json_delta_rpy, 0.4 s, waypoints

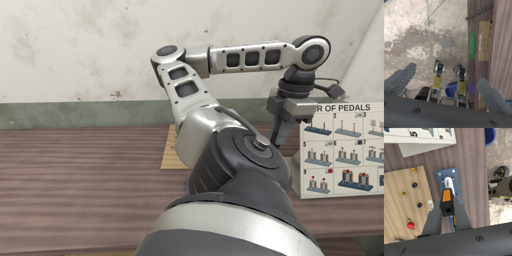R -68 -485 212, -1 -1 -100, -33 94 0, 20. L 452 108 358, 0 0 -100, 0 -100 0, 110. Base. Head -74 32. Camera 64 -87 454, 23 -82 -52, -96 -27 0

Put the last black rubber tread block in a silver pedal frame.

{"right": {"position": {"x": -1.5, "y": -1.6, "z": -31.9}, "rotation": {"roll": 0.1, "pitch": -0.5, "yaw": -0.5}, "grip": 0.09}, "left": {"position": {"x": 0.1, "y": 0.0, "z": -0.1}}, "head": {"pan": 0.1, "tilt": 0.0}}
